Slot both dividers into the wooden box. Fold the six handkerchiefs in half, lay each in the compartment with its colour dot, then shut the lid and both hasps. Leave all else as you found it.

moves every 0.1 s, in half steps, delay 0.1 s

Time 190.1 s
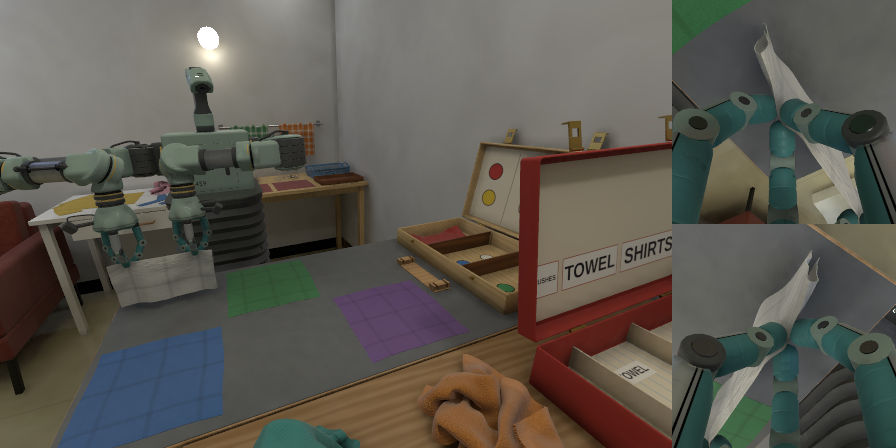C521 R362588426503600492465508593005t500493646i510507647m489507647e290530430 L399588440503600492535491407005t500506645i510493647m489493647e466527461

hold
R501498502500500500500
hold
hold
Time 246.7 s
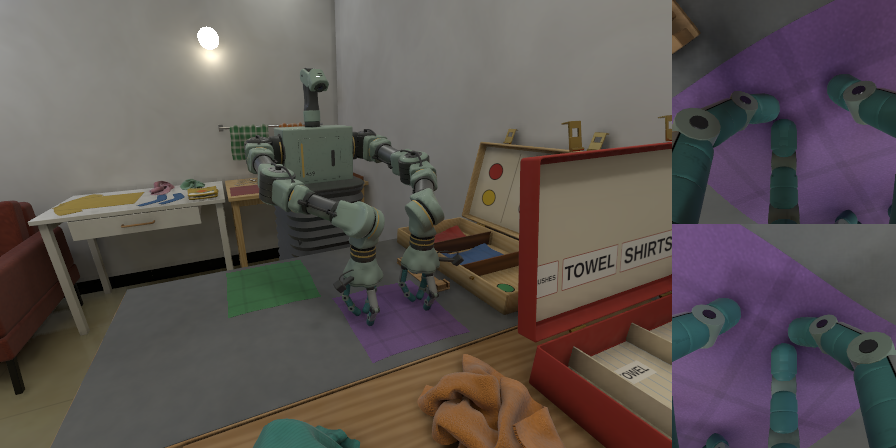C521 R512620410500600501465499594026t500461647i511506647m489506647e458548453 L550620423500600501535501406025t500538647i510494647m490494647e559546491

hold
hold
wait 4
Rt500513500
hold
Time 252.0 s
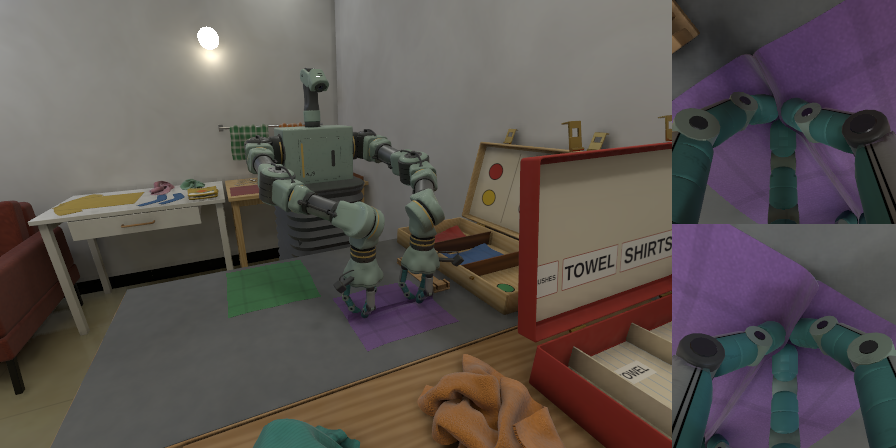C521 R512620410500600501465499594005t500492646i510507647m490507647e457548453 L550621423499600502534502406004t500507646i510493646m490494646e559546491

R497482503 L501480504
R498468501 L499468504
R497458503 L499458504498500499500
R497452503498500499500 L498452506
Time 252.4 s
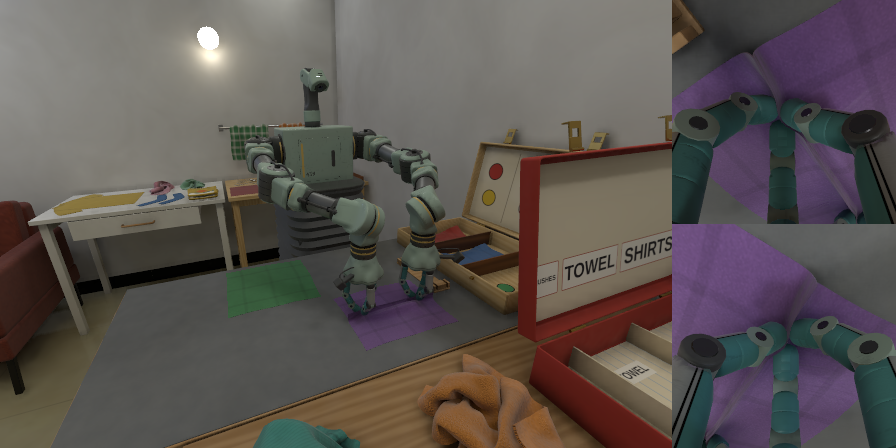C521 R512617410500600502465498594005t500493646i510507647m490507647e457545452 L549617423499600502534502406004t500506645i510493647m490493647e560543491

R496450505496500499500 L500448506496500499500
R499450504494500498500 L500448506494500498500
R497450503 L500448506
R497450503494500498500 L500450508495500496500
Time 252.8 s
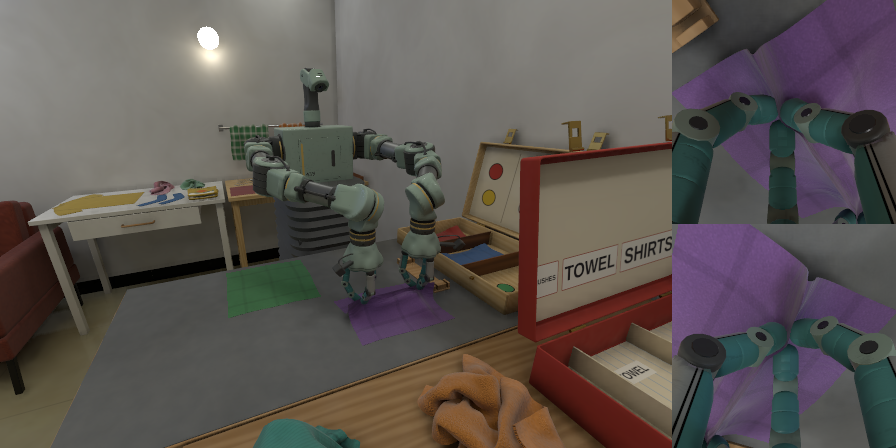C521 R512609410500600499465501594005t500493646i510507647m490507647e454541451 L549609423500600499534499406004t500506645i510493647m490493647e563539492

R497450503 L500450508
R498450506495500496500 L500450508495500496500
R496450505 L498450508
R496450507494500498500 L499450510494500498500
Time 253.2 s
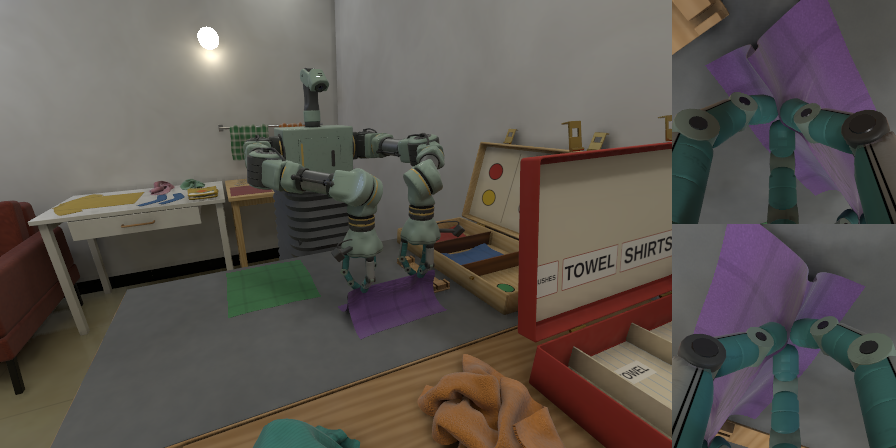C521 R512600410502600496465504594005t500493646i510507647m489508647e450535450 L550600424502600496534496406004t500506645i510493647m490493647e568532494

R495450509494500498500 L496450511
R495450511 L496452513494500498500
R494454513496500499500 L496454511
R495460511496500499500 L496460511496500499500
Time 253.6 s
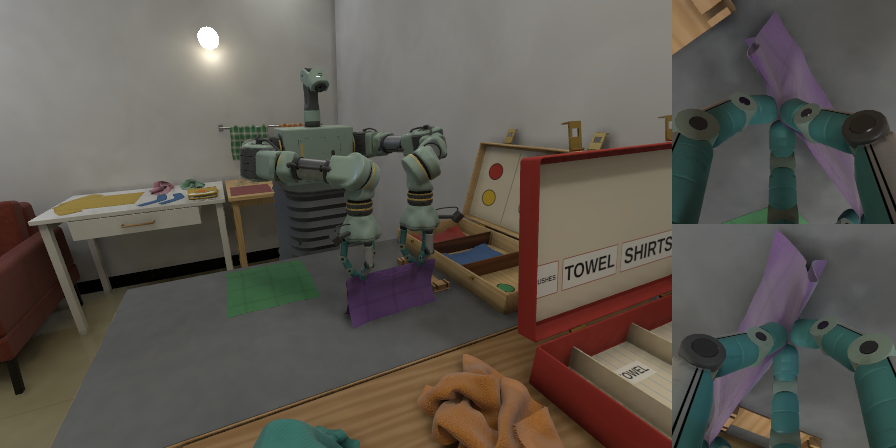C521 R511592411503600493465507593005t500493646i510507647m489508647e447530449 L549592425503600493534493406004t500506645i510493647m490493647e571526496

R495470509 L499468510
R496478507 L500478508498500499500
R496486505 L498488506
L499492504
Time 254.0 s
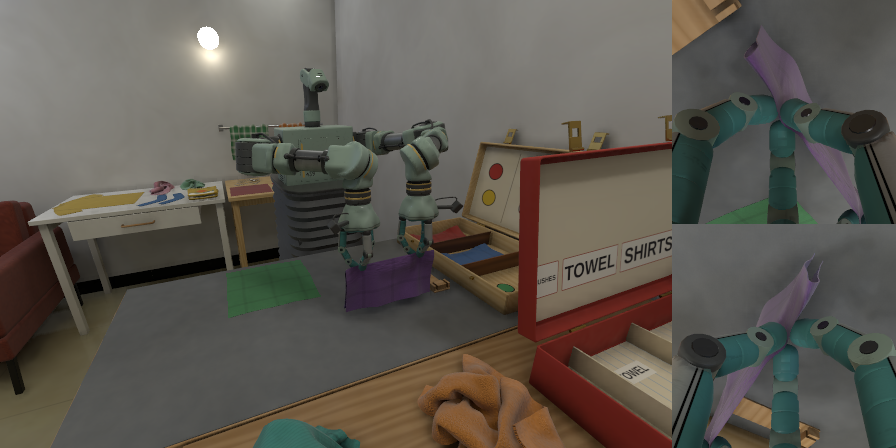C521 R511588412503600492465509593005t500493646i510507647m489508647e446527449 L549588426503600492534492406005t500506645i510493647m490493647e572524497

hold
hold
hold
hold
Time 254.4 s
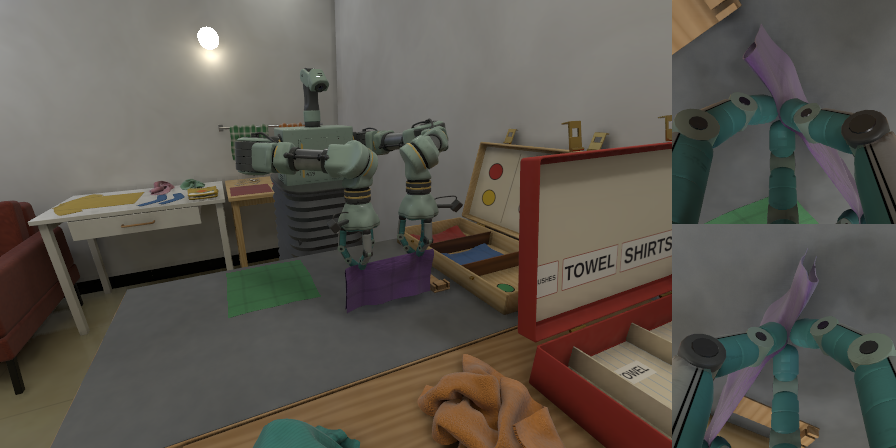C521 R511588412503600492465508593005t500493646i510507647m489508647e446527449 L549588426503600492534491406005t500506645i510493647m490493647e572523497

hold
R502492501499502498500 L504494499498500499500
R505488497497504497500 L507488496497502497500
R513478491494506494500 L516478488494504494500
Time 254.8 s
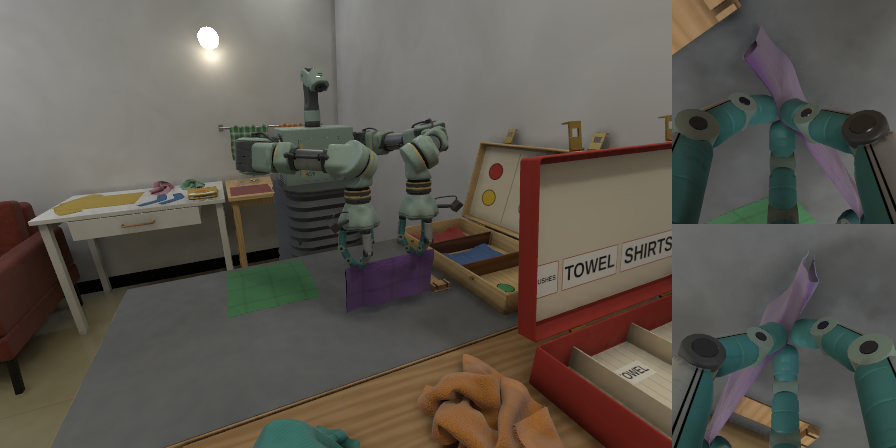C521 R511588412504600492466509594005t500493646i510507647m489508647e446527449 L549588426503600492534491406004t500506645i510493647m490493647e572523497

R519472487490506491500 L522470482490506491500
R524466482487508488500 L531466474489508488500
R530464478486510485500 L535464467487510488500
R533464475486512485500 L539466462485512487500
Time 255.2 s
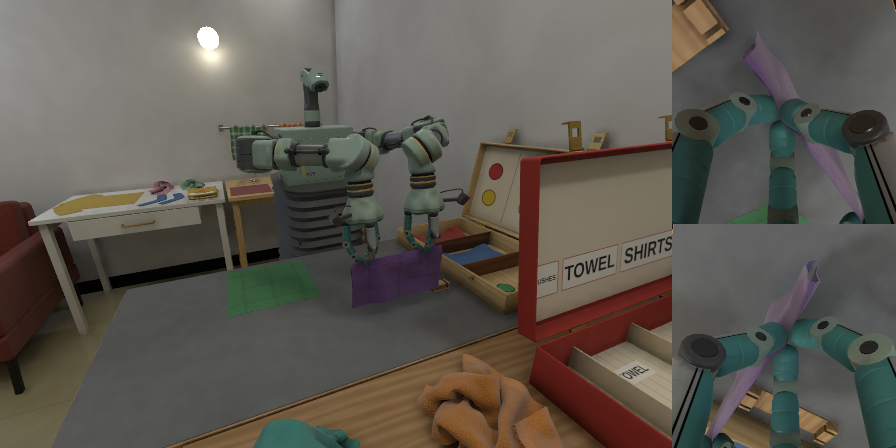C521 R515583409509599486470516594005t500493646i510507647m489508647e446526449 L553583422508599486530484406005t500506645i510493647m490493647e571521497

R535468473484512483500 L541468460484512485500
R537472474484512483500 L543472461482512484500
R539476474482512482500 L544474459482512484500
R538478472482514482500 L542478459482512484500
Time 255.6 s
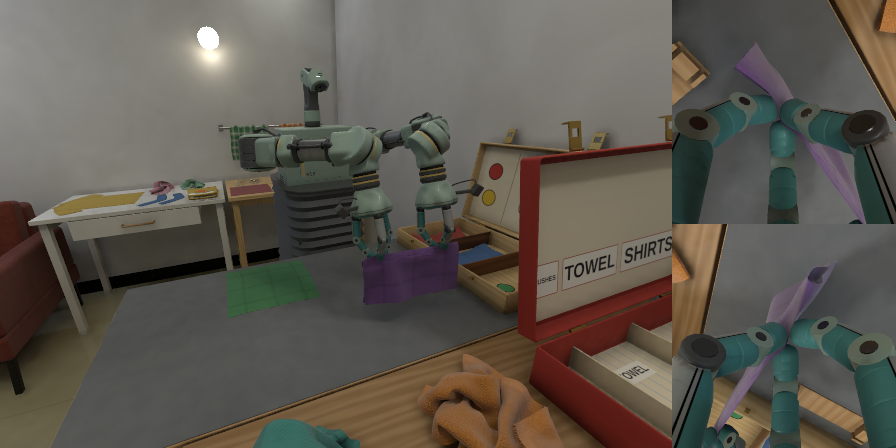C521 R521578404517596477479527594005t500493646i510507647m489508647e448525450 L560578414515596476521473406004t500506645i510493647m490493647e570519497

R538480472482514482500e522518505 L544482459482512484500
R539482470482514482500e528522504 L542484459482514482500
R538484472482514482500 L542484459484514485500
R537486476484512485500 L541484462484512485500
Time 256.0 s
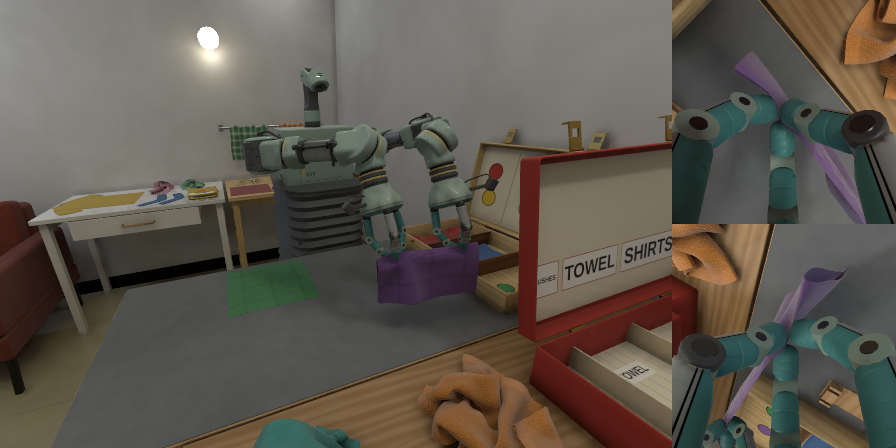C521 R529575398524591466490538592006t500493646i510507647m489508647e451527450 L568575406522591465511462408004t500506645i510493647m490493647e569520496

R532486478486510485500 L535486467485510487500
R524488484489508488500 L526488477488508490500
R516490490492506491500 L519490485492506493500
R507494496 L511492493
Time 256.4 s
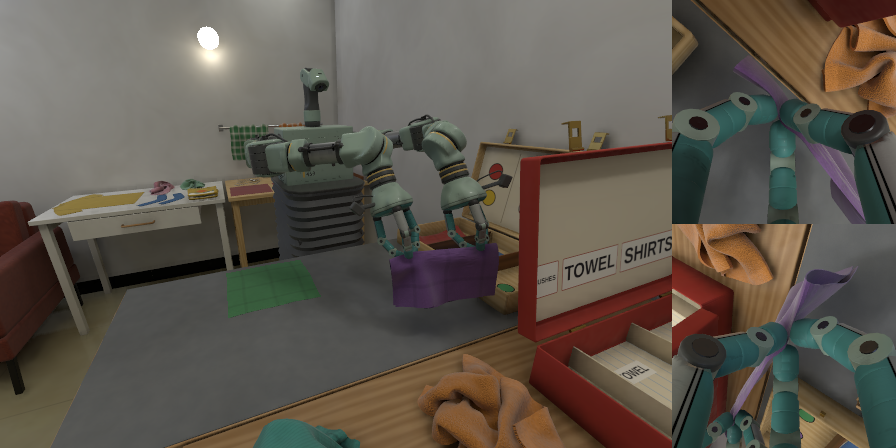C521 R534573394529586457499545589006t500494646i510507647m489508647e454529451 L574573399525587457503455411004t500506645i510493647m490493647e568521496

L504494499497500497500
L499496502
hold
hold
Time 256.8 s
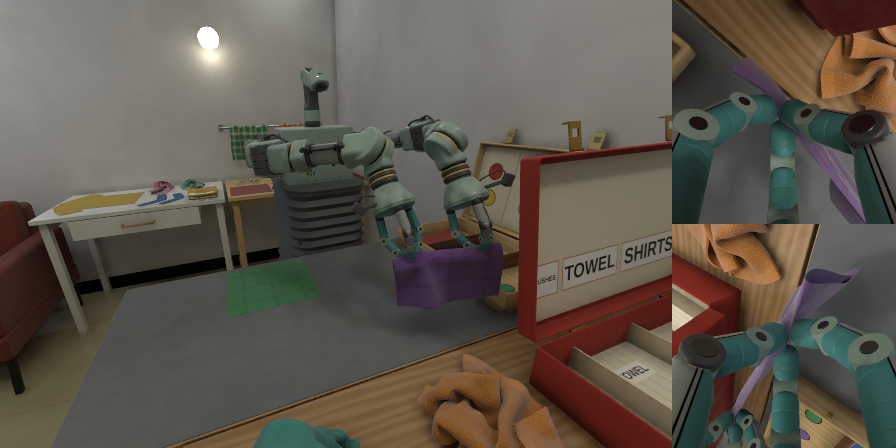C521 R535573393529585456500546589006t500494646i510507647m489508647e455529451 L575573398526586455502453412004t500506645i510493647m490493647e568521495

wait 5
B500502502
B500511510
B501526524
B501542538
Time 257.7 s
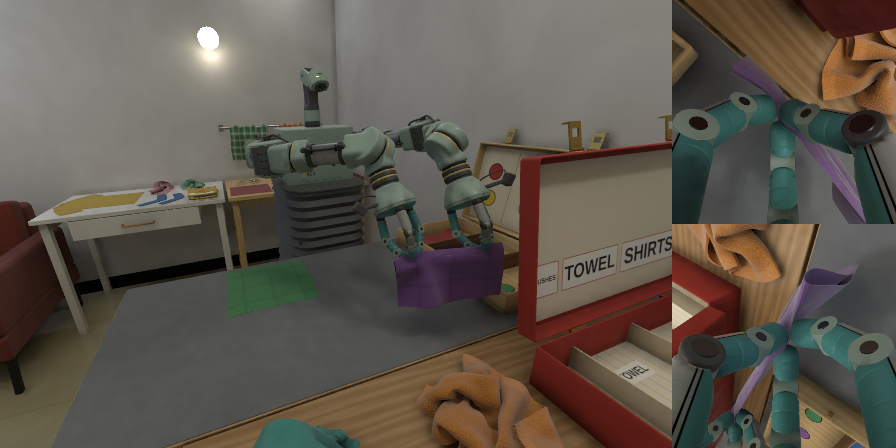C521 R537573394530585456499546589006t500494646i510507647m489508647e457529451 L577573399527585456502454411004t500506645i510493647m490493647e570521497

B500552547
B499556551
B500553549
B500544540
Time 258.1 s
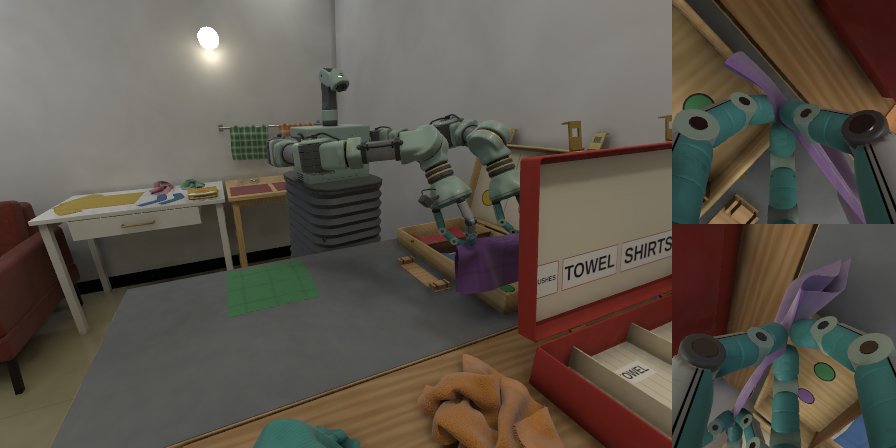C521 R584573414535585461486546588006t500494646i510507647m489508647e498529460 L623573425532586460515453413004t500506645i510493647m490493647e603521523

B500529527
hold
hold
hold
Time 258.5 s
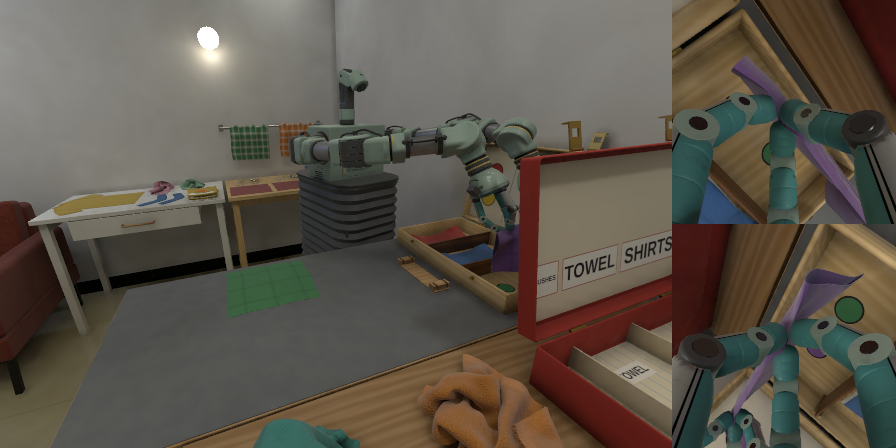C521 R602573425538585463481546586006t500494646i510507647m489508647e509529463 L640573438535586462521453414004t500506645i510493647m490493647e611521531

hold
hold
hold
hold
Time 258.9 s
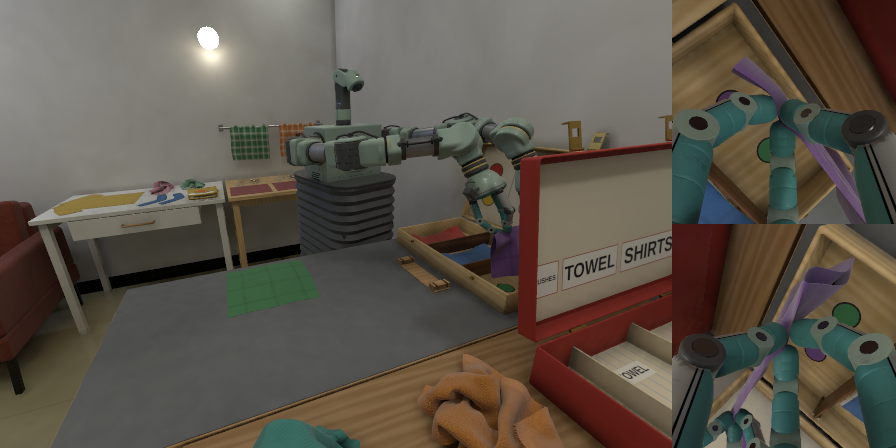C521 R601573424538585463481546587006t500494646i510507647m489508647e510529463 L639573437535586462520453414004t500506645i510493647m490493647e611521531

hold
hold
R496498501
hold
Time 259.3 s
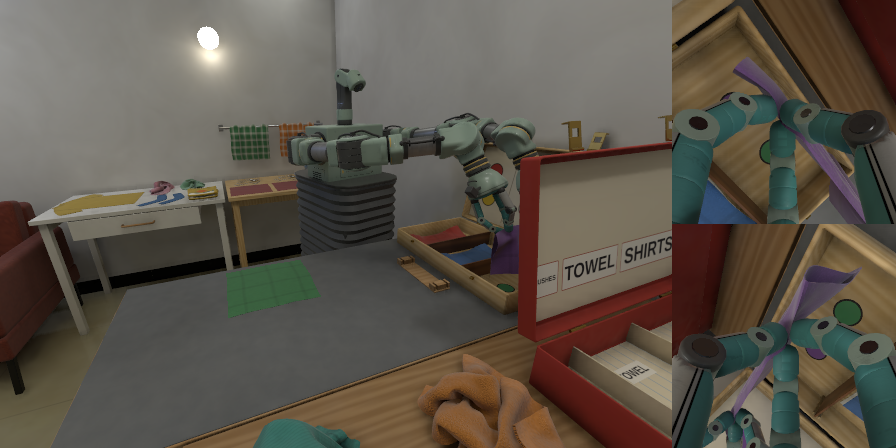C521 R601573424538585463481546587006t500494646i510507647m489508647e510529463 L639573437535586462520453414004t500506645i510493647m490493647e611521531

hold
hold
R497496503
hold
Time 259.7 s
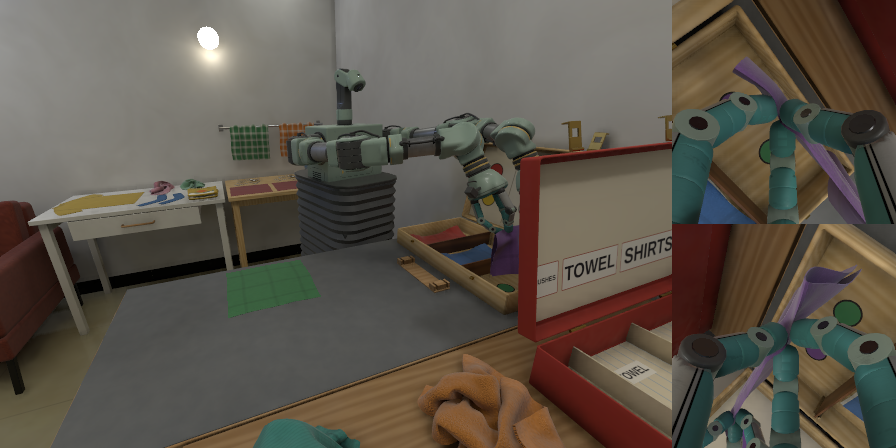C521 R601573424538585463481546587006t500494646i510507647m489508647e510529464 L639573437535586462520453414004t500506645i510493647m490493647e611521531

hold
hold
hold
hold
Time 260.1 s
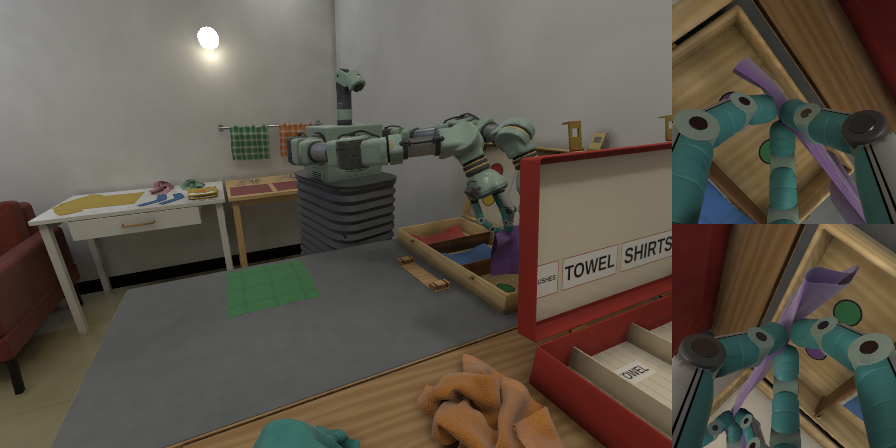C521 R601573424538585463481546587005t500494646i510507647m489508647e510529464 L639573437535586462520453414004t500506645i510493647m490493647e611521531

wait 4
R501498498498500499500 L500498500498500499500
R504498493494502498500 L506498495494502498500
R511498485491502495500 L510498486491502495500
R515498478487504494500 L517498480488504492500
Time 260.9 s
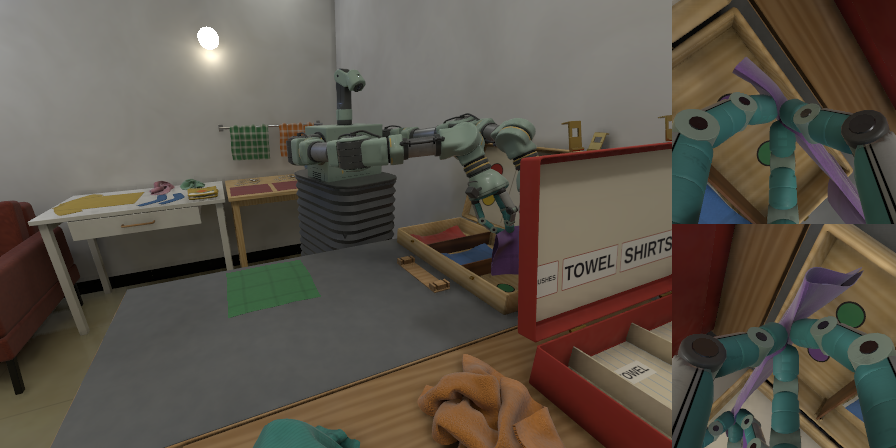C521 R602573422538584461482548586005t500494646i510507647m489508647e511530464 L640573436536584460519451415004t500506645i510493647m490493647e611522531

R521498473484504491500 L520500475484504491500
R522498469480506490500 L525500472480506490500
R524498470478508489500 L525500474478506489500
R523498474478508489500 L524498476478506489500
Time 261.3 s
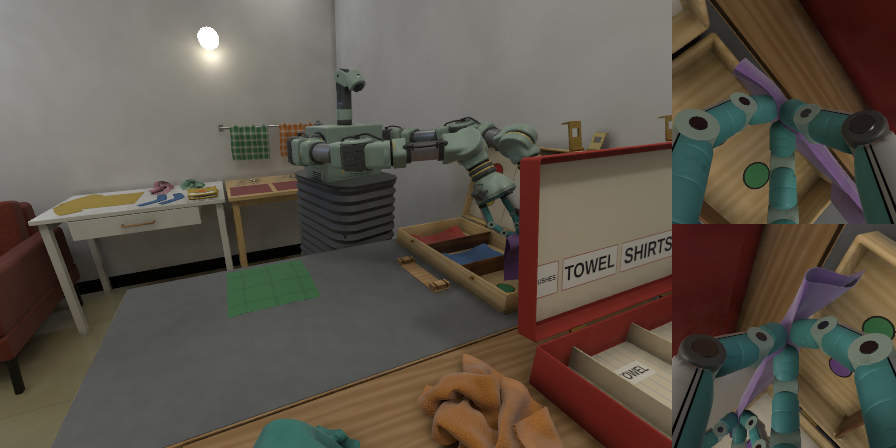C521 R606573417541578453487556581005t500494646i510507647m489508647e513531465 L643573431538579452515443419004t500506645i510493647m490493647e611524530

R522500477478506489500 L523500480478506489500
R519500479478506489500 L520500481478506489500
R517502480478506489500e519518512 L520502483478506489500
R515506484480506490500e521512513 L517506486480504490500
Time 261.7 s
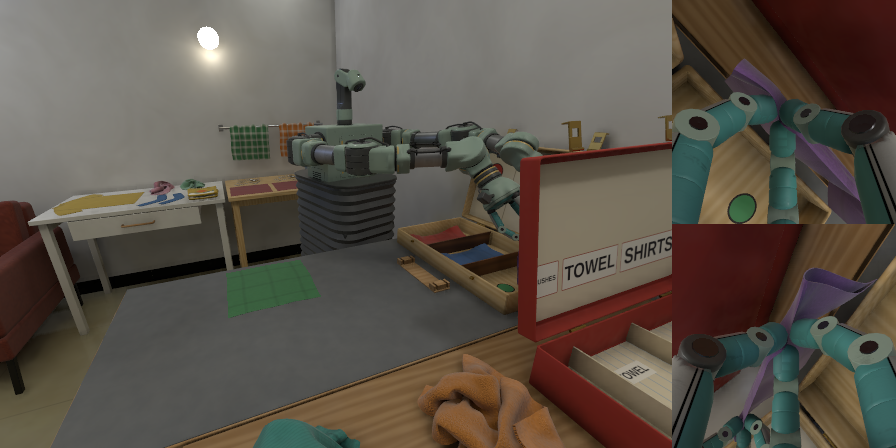C521 R610573412543569442494567574006t500494646i510507647m489508647e516534467 L648573426541569441508433427004t500506645i510493647m490493647e614528532

R514518490484506491500e522512515 L517516491483504493500
R512528493487504494500e526516518 L514530494487504494500
R507536496e524516518 L511538499
R504538501498500499500e524516516 L505538504
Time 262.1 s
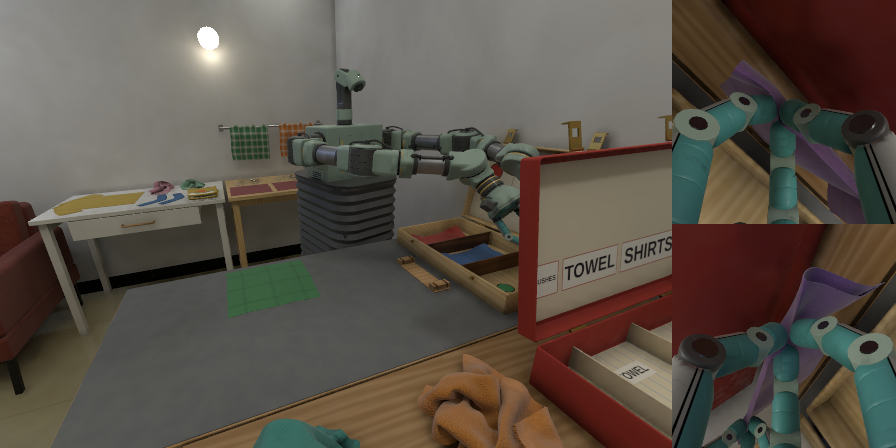C521 R613578410544561434499574567006t500494646i510507647m489508647e519536469 L651578424542562433503426433004t500506645i510493647m490493647e616534533

R498536506502500501500 L500534508502498501500
R495530509504500501500 L497530510
R493522508 L495522511
R493514508502500501500 L495516509502500501500
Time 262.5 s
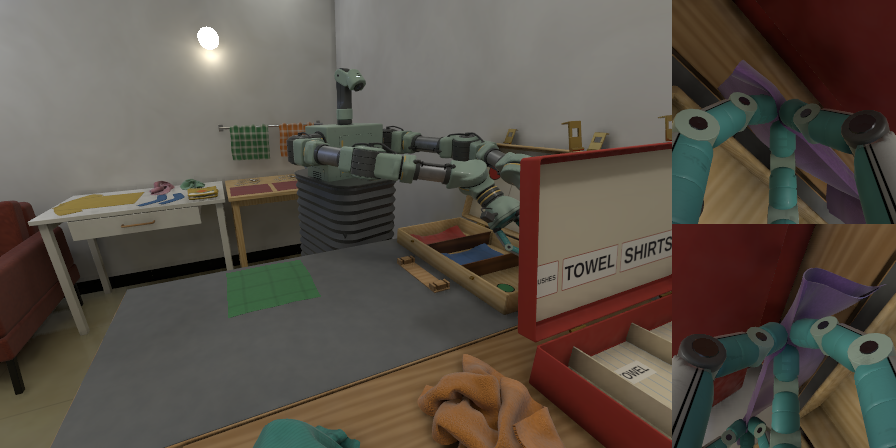C521 R614583410544562435499573568006t500494646i510507647m489508647e520537470 L652583424542562434504426433004t500506645i510493647m490493647e616537533

R494506506
hold
hold
hold
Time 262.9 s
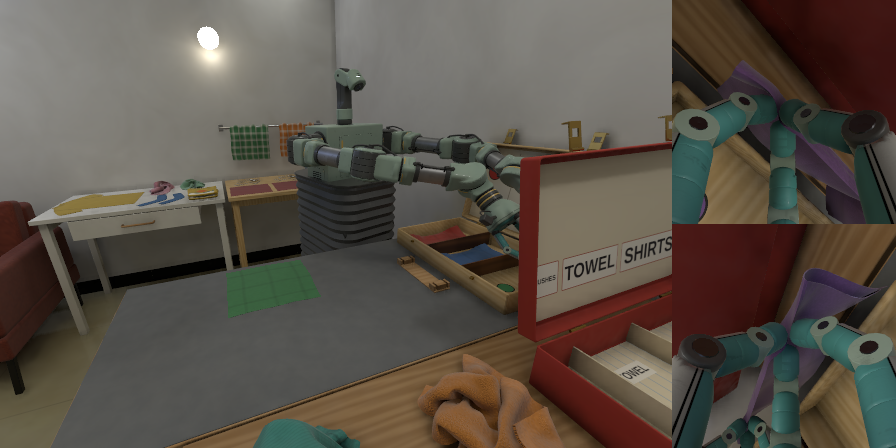C521 R614585411544562435498573569006t500494646i510507647m489508647e520538470 L652585425542563435504427432004t500506645i510493647m490493647e616538533

hold
L496496505
R495498503 L496498507
R494500505502498501500 L495500509502498501500
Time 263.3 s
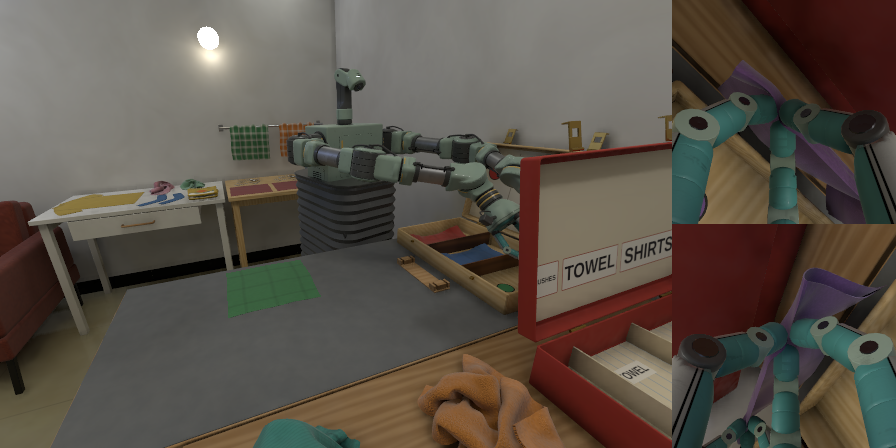C521 R614585411544562435498573569006t500494646i510507647m489508647e520538470 L651585425542563435504427432004t500506645i510493647m490493647e616538533

R493504508504498501500 L495504511504498501500
R491510516508498502500 L493508517508498502500
R487516521511498504500 L489514522511498504500
R486520525513496504500 L487518527513496504500
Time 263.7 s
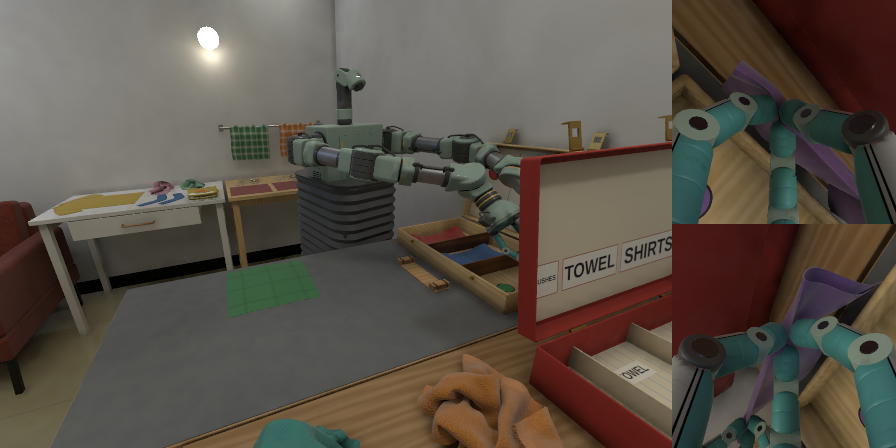C521 R613587413544565438497570571006t500494646i510507647m489508647e519539469 L651587427542566437506429429004t500506645i510493647m490493647e616538534

R485522529515494505500 L486522531515496505500
R484524533519494506500 L486522533517494505500
R484522533519494508500 L485522535519494508500
R484520533520494508500 L485520535520494508500
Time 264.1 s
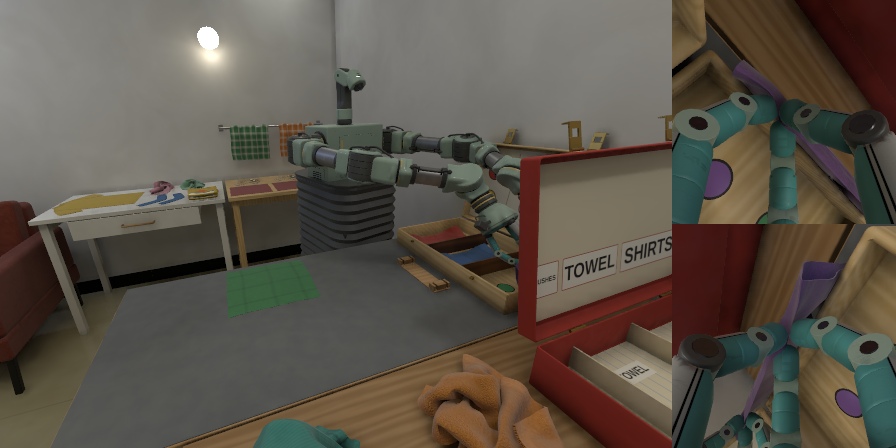C521 R611591417544571445493563577006t500494646i510507647m489508647e518539468 L649591431542572444509436424004t500506645i510493647m490493647e617537534

R484520533519494508500 L485522535520494508500
R483520535521494506500 L485522535521494506500
R483522535519494506500 L485522535519494506500
R483522535519494506500 L485522535519494508500
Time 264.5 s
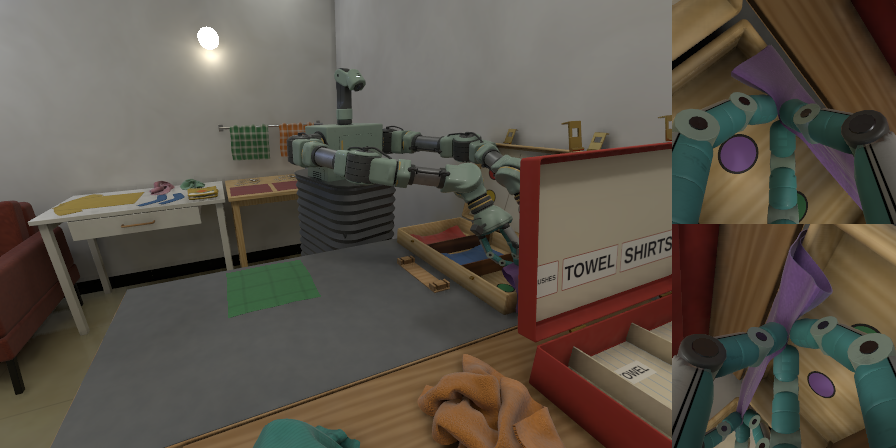C521 R609596423542579456487554583006t500494646i510507647m489508647e516540467 L647596437540580455515446417004t500506645i510493647m490493647e616536534

R484522533517494507500 L485522535519496508500
R486522533517494507500 L486522533519496508500
R486524533517494507500 L486524533517496505500
R484524533519494508500 L486524533517494507500
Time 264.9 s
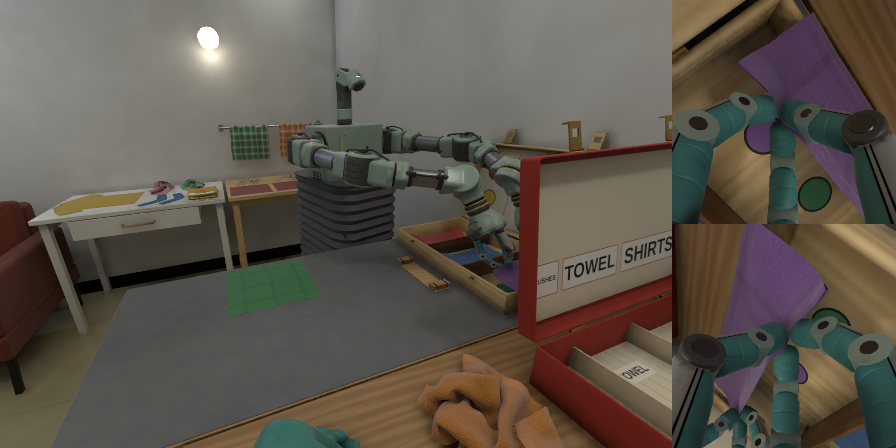C521 R607600429540585466482544588006t500494646i510507647m489508647e515541466 L645600443537586465519456412004t500506645i510493647m490493647e616536533

R484524531518494510500 L486526533518494510500
R484524531517494512500 L486524533517494512500
R486524531515494511500 L488524534517496512500
R486524531515496513500 L488524534515496511500
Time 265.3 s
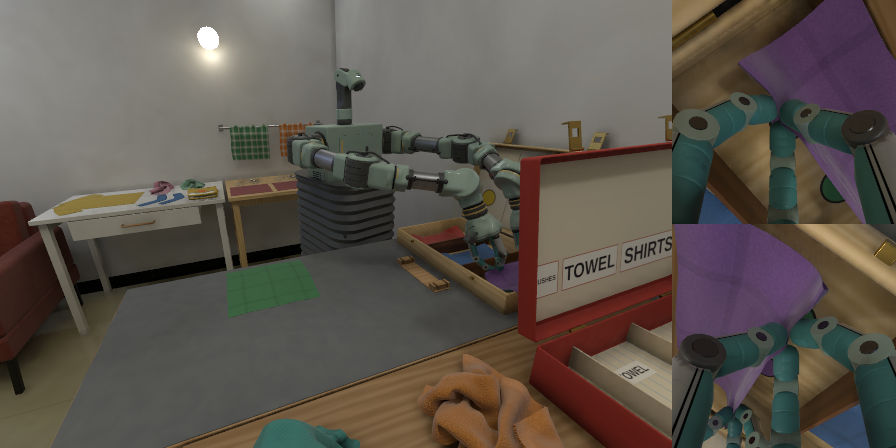C521 R605606435536591478476532592006t500494646i510507647m489508647e516543467 L642606449533591476525467409004t500506645i510493647m490493647e615538532

R488524532513496512500 L488524532514496510500
R488522532512496514500 L489522530513496512500
R487518527511496512500 L489518528511498512500
R489512522508498509500 L491512522508498509500
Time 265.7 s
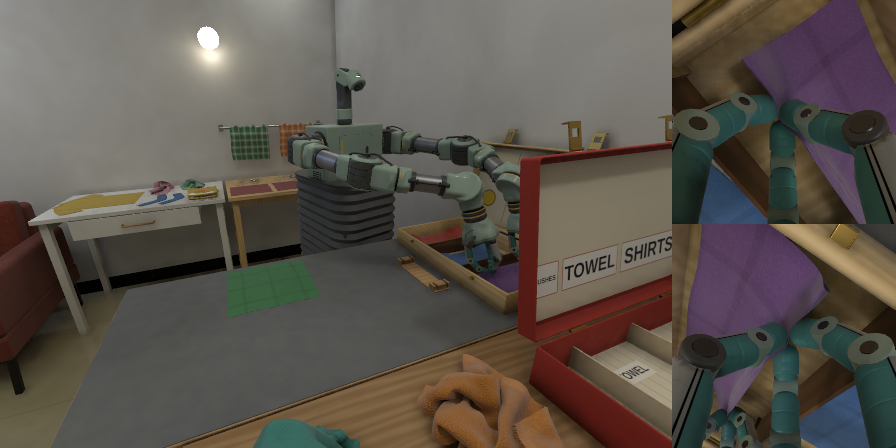C521 R603610440529595486472523593005t500494646i510507647m489508647e519544469 L641610454526595484529477407004t500506645i510493647m490493647e614539532

R491508514505498506500 L493508517505498506500
R493504508 L495502511
R494500505501500502500
hold
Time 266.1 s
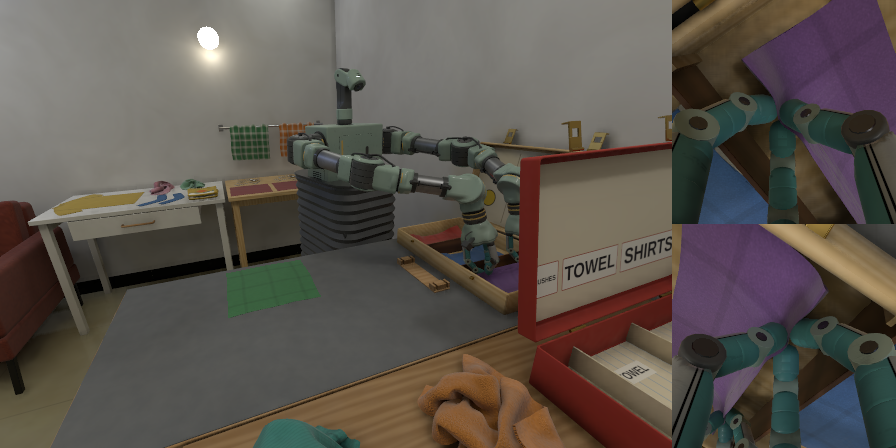C521 R602612442527596488470520593005t500494646i510507647m489508647e519545470 L640612455524596487530479407004t500506645i510493647m490493647e614540532

hold
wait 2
Lt500501500
Lt500510499
hold
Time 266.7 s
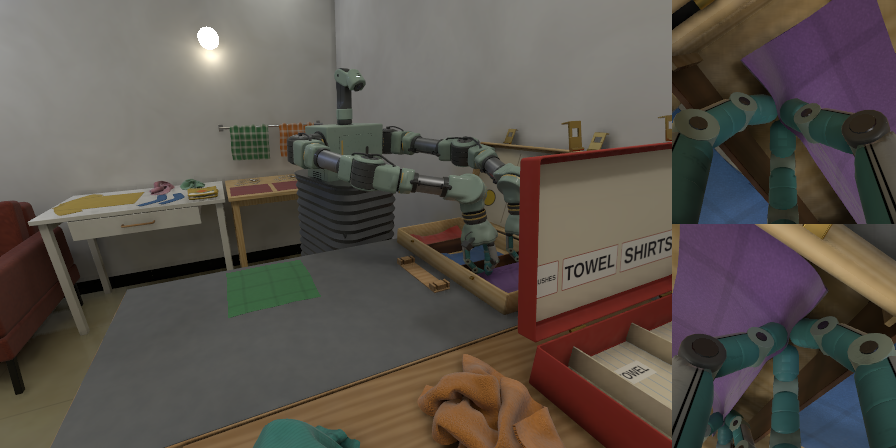C521 R602612441526596488470520593005t500494645i510507647m489508647e520545470 L640612455524596487530479407006t500509645i510493647m489493647e614540532

Lt500511500
Lt500515502
Lt500517502
Lt500517501
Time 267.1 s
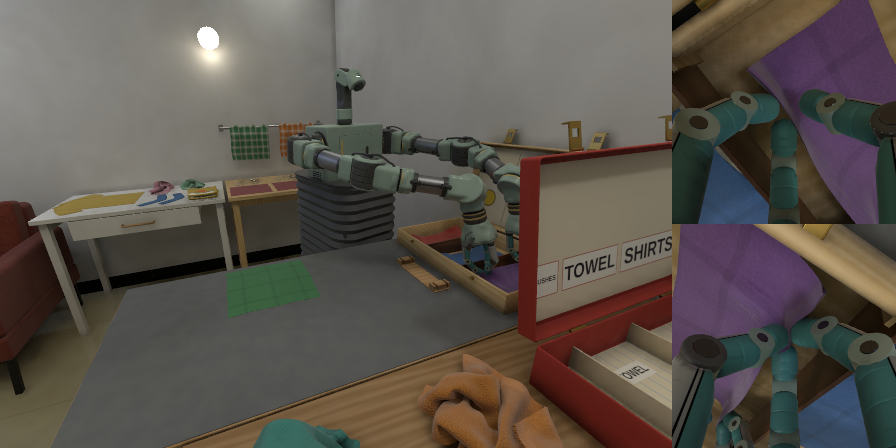C521 R602612441526596488470520593004t500495645i510507647m489507647e520545470 L640612455524596487530479407015t500523646i510494647m490494647e614540532

Lt500513500
Lt500508500
hold
hold
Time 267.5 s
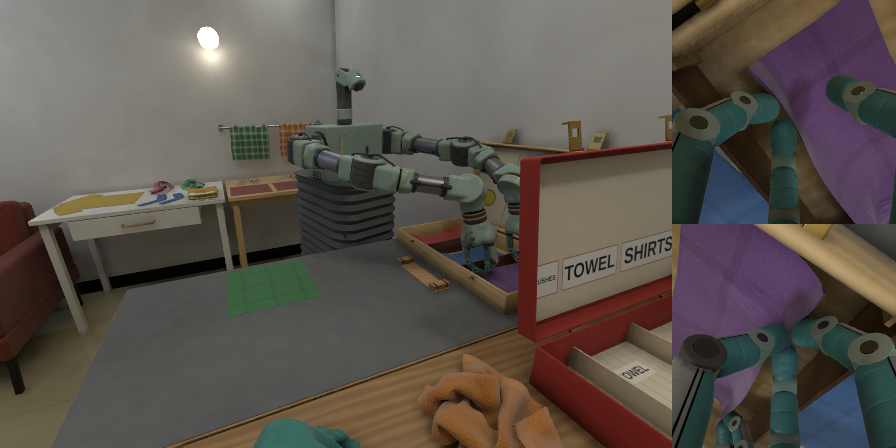C521 R602612441526596488470520593004t500495645i510507647m489507647e520545470 L640612455524596487530479407026t500539646i510494647m490494647e614540532

hold
Rt500490499
Rt500491499
Rt500489500
Rt500485502
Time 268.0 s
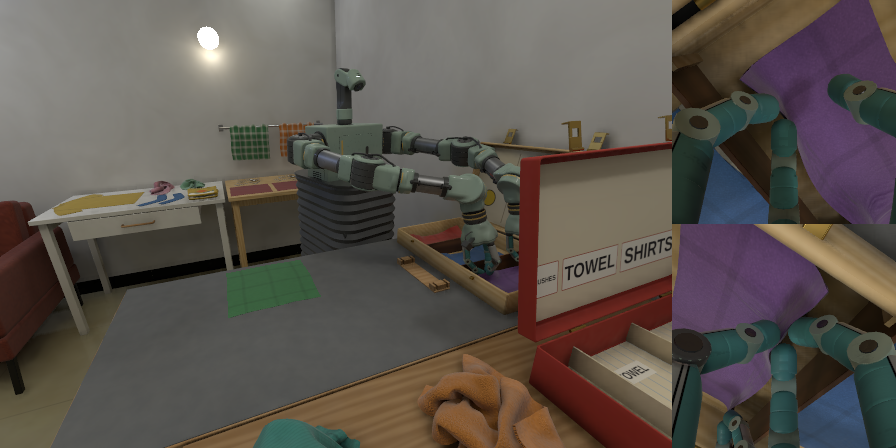C521 R602612441526596488470520593009t500487644i511506647m489506647e520545470 L640612455524596487530479407026t500540646i510494647m490494647e614540532

Rt500483502
Rt500483502
Rt500486501
hold
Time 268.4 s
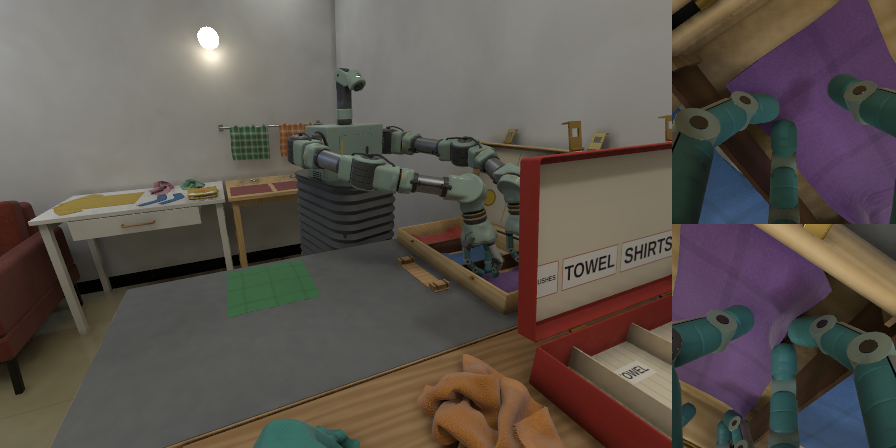C521 R602612441526596488470520593023t500466647i511506647m489506647e520545470 L640612455524596487530479407026t500540646i510494647m490494647e614540532

Rt500495500
hold
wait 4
R496496505
hold
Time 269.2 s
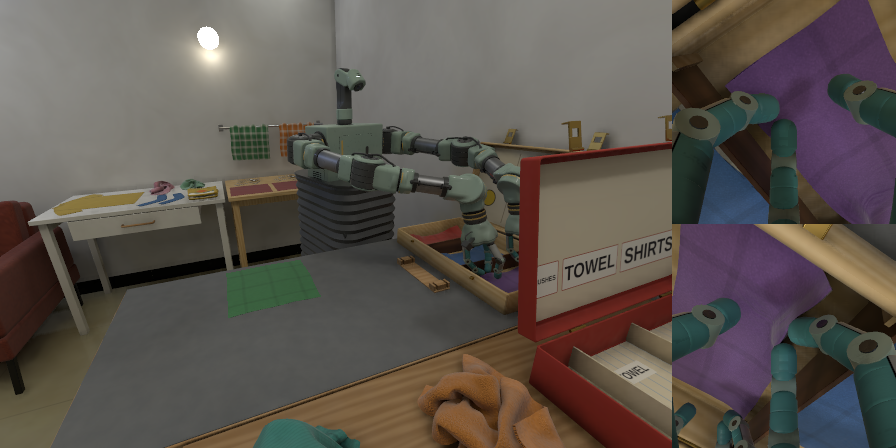C521 R602612442526596488470520593027t500461647i511506647m489506647e520545470 L640612455524596487530479407026t500540646i510494647m490494647e614540532

hold
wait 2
R496492501 L496492505
R496484501 L496486505
R497474503 L497474503
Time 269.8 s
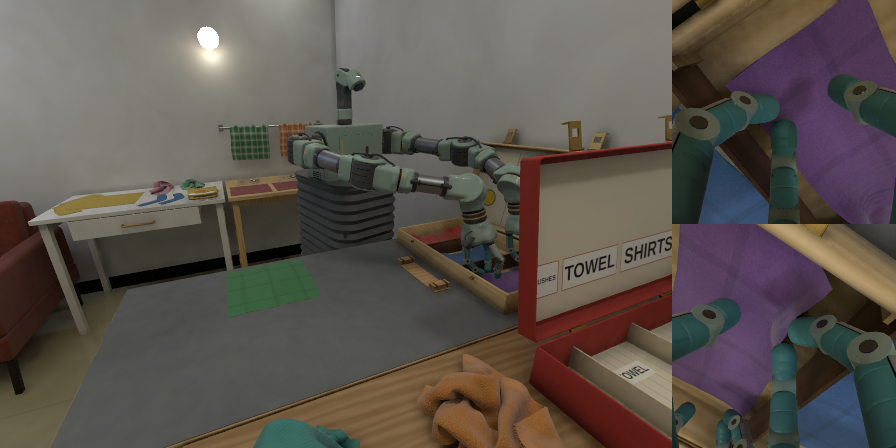C521 R602611442526596488470520593027t500461647i511506647m489506647e520544470 L640611456524596487530479407026t500540646i510494647m490494647e615539532

R497464503 L497464503
R497454503 L497452503
R495446503 L496446505
R491444503499500504500 L493444504501500502500
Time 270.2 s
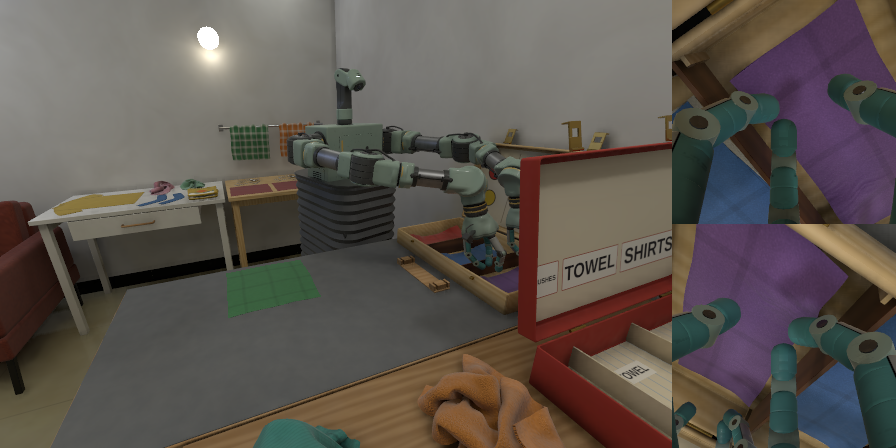C521 R602606442526596488470520593027t500461647i510506647m489506647e519541470 L640606456524596487530479407026t500540646i510494647m490494647e615537533

R486444504498500506500 L486444504501500504500
R479446506500498508500 L479446506500500508500
R473450506501498509500 L472448508500500508500
R469454507503500511500 L468454509501500511500
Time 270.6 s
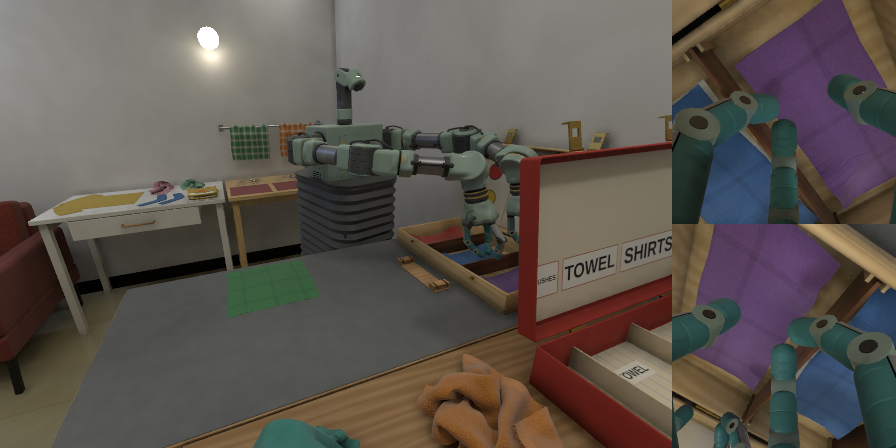C521 R600597442523596487469520593027t500461647i510506647m489506647e518535469 L638597456521597487531480407026t500540646i510494647m490494647e616531534

R464458508503500511500 L464458508503500511500
R462464507503500511500 L464464508505500512500
R462470507503498511500 L462470509505500512500
R469478507 L469478507
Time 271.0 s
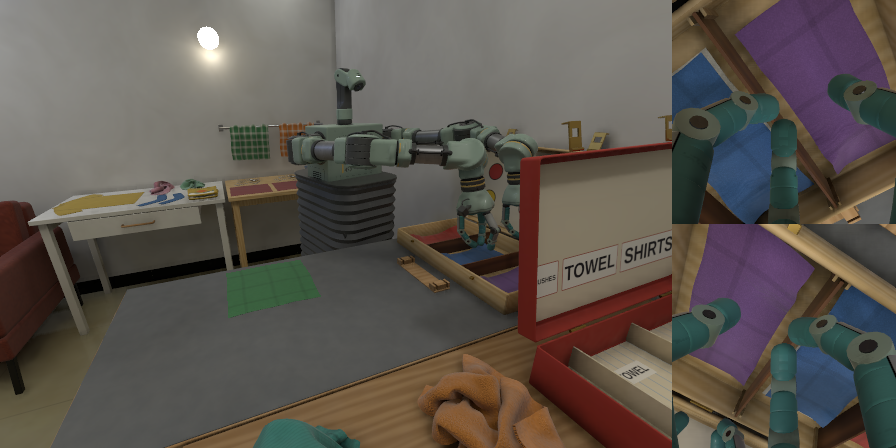C521 R594590443517598489468516593026t500461647i510506647m489506647e516529467 L633590457515598488532484407026t500540646i510494647m490494647e617526535

R475484505502500507500 L475486507501498504500
R484492504 L486492506501498502500
L493494504
hold
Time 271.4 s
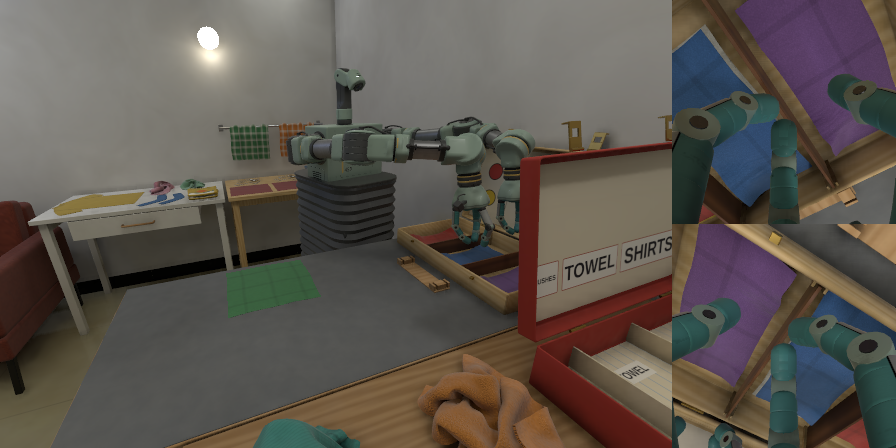C521 R591588444513599490467514594026t500461647i510506647m489506647e514526466 L629588458512599490533486407026t500540646i510494647m490494647e616524535

hold
hold
hold
B499495498
B498485494
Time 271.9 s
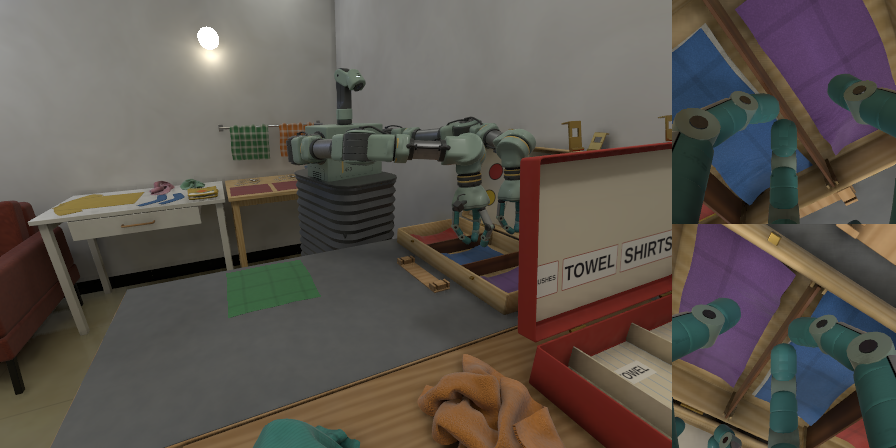C521 R591588444513599490467514594026t500461647i510506647m489506647e514526466 L629588458512599490533486407026t500540646i510494647m490494647e616524534

B496473490
B494461485
B491451481
B490443477
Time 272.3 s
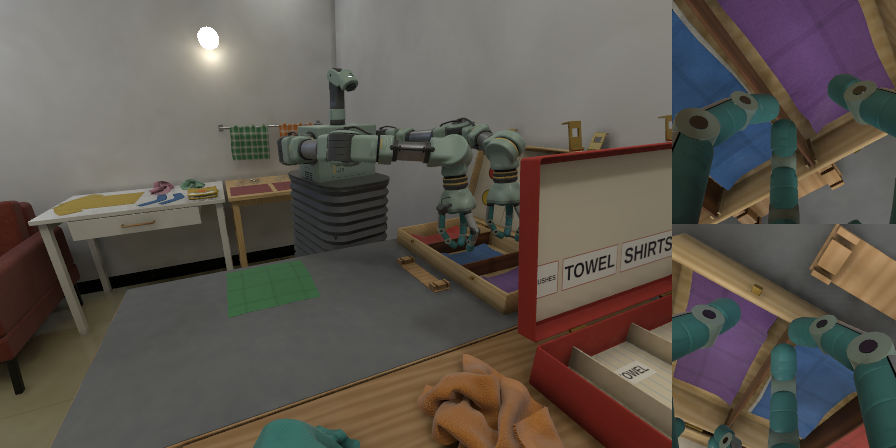C521 R576588436512599490470514595026t500461647i510506647m489506647e502526462 L614588449511599489530486406026t500540646i510494647m490494647e606524527

B489438475
B488434474
B487431473
B487430472
